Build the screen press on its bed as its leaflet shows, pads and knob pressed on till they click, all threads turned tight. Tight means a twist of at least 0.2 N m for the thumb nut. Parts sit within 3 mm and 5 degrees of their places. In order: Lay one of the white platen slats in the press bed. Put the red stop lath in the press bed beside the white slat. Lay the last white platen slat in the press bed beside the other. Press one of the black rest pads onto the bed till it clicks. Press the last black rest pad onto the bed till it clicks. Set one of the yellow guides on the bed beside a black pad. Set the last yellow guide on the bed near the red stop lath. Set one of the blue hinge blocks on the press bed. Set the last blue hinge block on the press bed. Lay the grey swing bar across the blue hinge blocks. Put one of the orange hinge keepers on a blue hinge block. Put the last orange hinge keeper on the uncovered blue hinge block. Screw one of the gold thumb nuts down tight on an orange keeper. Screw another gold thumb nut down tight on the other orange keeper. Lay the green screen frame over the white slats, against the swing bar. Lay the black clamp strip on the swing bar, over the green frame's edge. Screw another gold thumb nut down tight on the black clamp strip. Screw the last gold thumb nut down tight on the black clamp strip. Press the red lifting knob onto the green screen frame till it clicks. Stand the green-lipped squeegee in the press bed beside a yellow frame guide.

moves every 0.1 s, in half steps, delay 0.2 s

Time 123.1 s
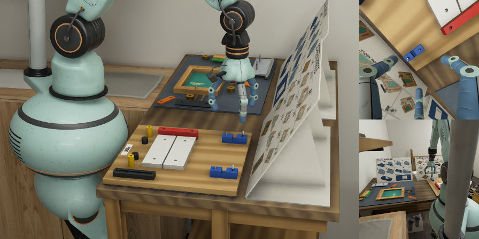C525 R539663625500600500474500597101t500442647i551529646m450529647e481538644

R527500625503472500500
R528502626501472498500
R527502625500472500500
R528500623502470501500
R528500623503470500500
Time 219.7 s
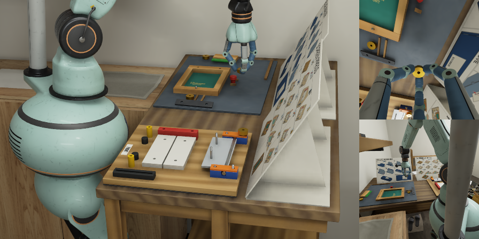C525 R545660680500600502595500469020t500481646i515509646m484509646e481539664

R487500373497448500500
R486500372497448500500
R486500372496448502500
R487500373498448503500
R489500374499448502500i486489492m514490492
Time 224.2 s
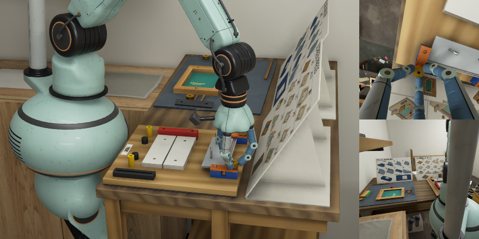C525 R532674566500600500561500579020t500482646i516508646m485509646e486551610

R498502499500620500500
R498502499500618500500
R498502499500620500500
R497502500500618500500
R497502500500620500500
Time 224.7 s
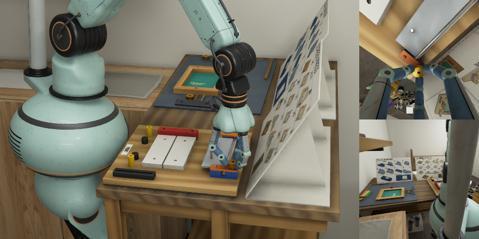C525 R532674566500600500600500491020t500481646i516508646m485509646e486552610

R497502500500620500500
R497502500500618500500
R499502502500618500500i485490491m513488491
R499502502500620500500
R499502502500620500500
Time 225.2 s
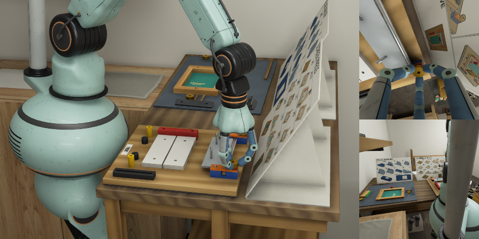C525 R532674565500600500535500406020t500481646i516508646m485509646e486552610

R499502502500616500500
R499502502500616500500
R499502502500618500500
R500502503500618500500
R502502501500616500500
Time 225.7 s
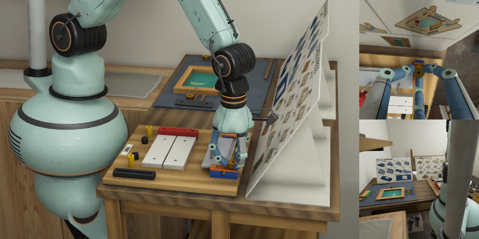C525 R531674565500600501423500436020t500481646i515508646m485509646e486552610

R502502501500616500500
R502502501499620502500
R502502501499610502500
R500502500500568500500i486490492m512487492
R501502498500524500500
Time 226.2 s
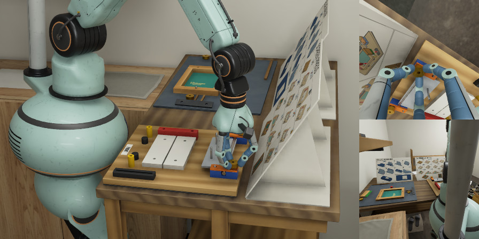C525 R531674566500600500408500539020t500481646i515508646m485509646e486552610

hold
hold
R501502498500488500500t500510496i489492495m510491494
R501502498500472500500t500503498i496497498m504497498
R501502498500438500500t500499500i501500500m499501500
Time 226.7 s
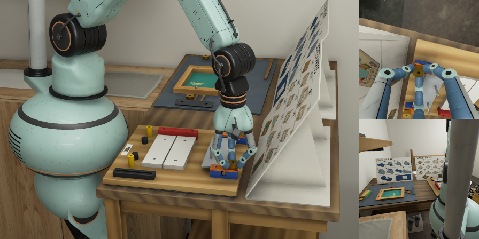C525 R531674566500600500411500546020t500481646i515509646m484508646e486552610

R503500500500402500500t500497500i503501500m498502500
R503500500500386500500t500496500i504501500m497502500
R501500498500384500500
R498500499500386500500i503501500m498502500
R498500499501384498500
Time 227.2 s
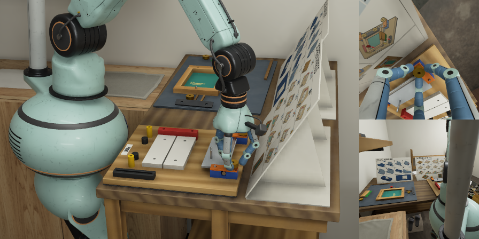C525 R532674565500600500403500474027t500477646i518510646m481510646e486552610

R501500498501386498500m499501500
R501498498500384500500i501501500
R500498500500386500500
R500500500500386500500
R500500500500384500500
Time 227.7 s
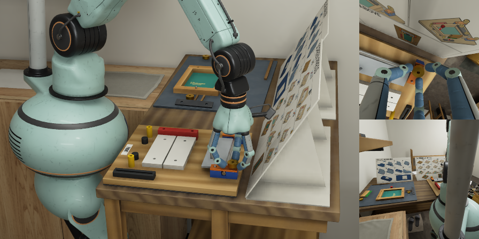C525 R532674565500600500489500401032t500476646i521512647m479512647e486552610

R500500500500384500500
R500500500500386500500
R500500500500384500500
R500500500500384500500
R500500500500384500500
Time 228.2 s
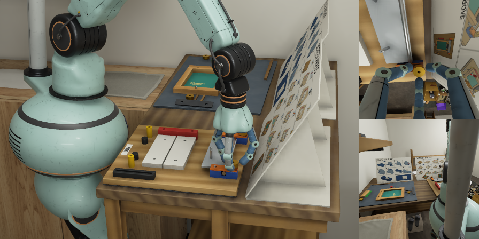C525 R532674565500600501583500444032t500476646i521512647m479512647e486552610

R500500500500386500500
R500500500500386500500
R500500500498386499500
R500500500498384499500
R500500500500386500500
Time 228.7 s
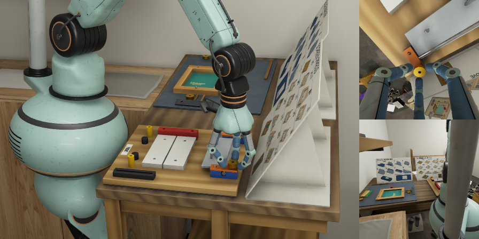C525 R532674565500600501592500538032t500476646i521512647m479512647e486552609

R500500500500386500500
R500500500500386500500
R500500500500386500500
R500500500500384500500
R500500500498392499500
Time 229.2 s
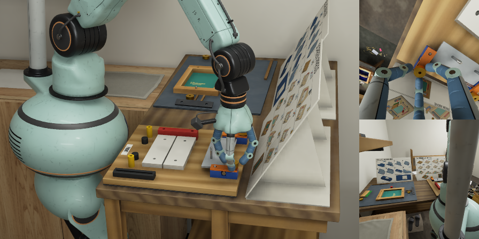C525 R532674565500600501499499600032t500476646i521512647m479512647e486552609

R500500500498434499500
R500500500500478500500
hold
R500500500500500500500
hold
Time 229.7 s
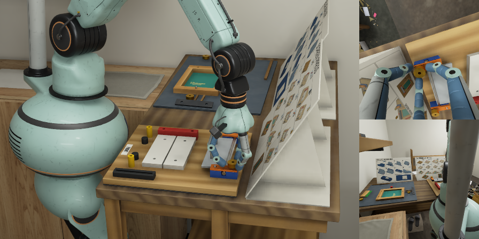C525 R532674565500600501449500586032t500476646i521512647m479512647e486552610

Rt500504500i496498500m504498500
hold
Rt500504500i496498500m504498500
Rt500504501i496497500m500500499
Rt500504501i500499500m500500499
Rt500505500
Rt500503498i495497497m506497498
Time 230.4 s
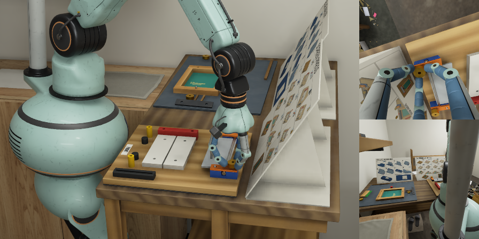C525 R532674565500600501449500586024t500482647i517510647m481511647e486552610

Rt500507496i487493494m512493495
R500502500500508500500t500508495i486492493m513492494
R500500500500550500500i487493494
R500500500500594500500
R500500500500614500500
R500500500500618500500t500510496i485493493m513492494
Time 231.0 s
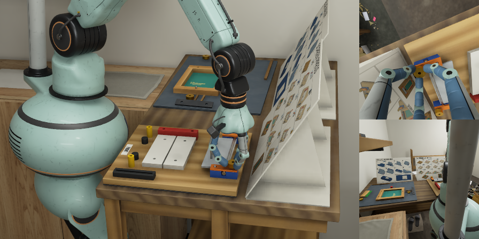C525 R532674565500600500473500596021t500483646i517509646m483510646e486552610

R501500498500618500500t500511495i483492492m515491493
R501500498500618500500t500512494i482492491m515490492
R501500498500620500500
R501500498500620500500
R501500498500618500500
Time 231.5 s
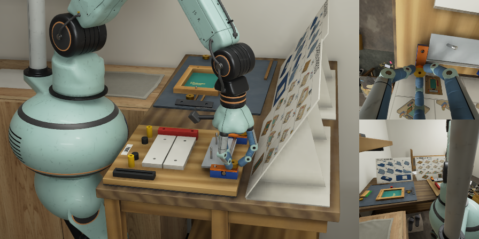C525 R531674565500600500566500575021t500483646i517509646m484510646e486552610

R501500498500618500500
R501500498500618500500
R501500498500618500500
R501500498500618500500
R502500497500618500500
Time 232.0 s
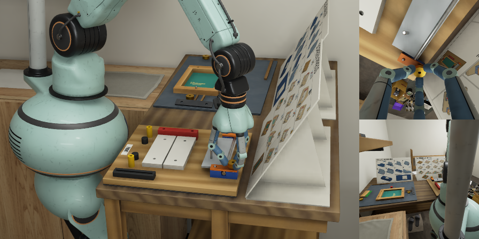C525 R531674565500600500596500473021t500483646i517508646m484510646e486552610

R502500497500618500500
R500500497500616500500
R500500497500616500500
R500500497500618500500
R500500497500620500500i482494491m514492493
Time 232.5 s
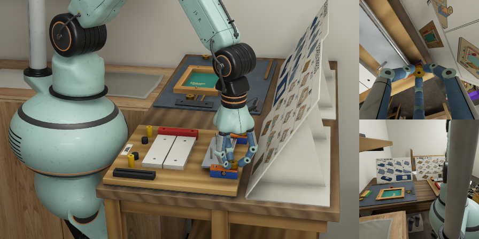C525 R532674566500600501518501402021t500482646i516508646m484509646e486552610

R500500497500618500500
R500500497500618500500
R500500497500618500500
R498500499500618500500
R498500499500620500500i485493492m515492492
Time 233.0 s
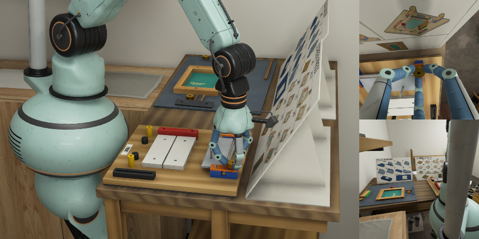C525 R532674565500600501414501450021t500482646i515509646m483509646e486552609

R498500499500616500500
R500500500499608502500
R501500498499570502500
R501500498500524500500
Rt500510495i487493493m514492493
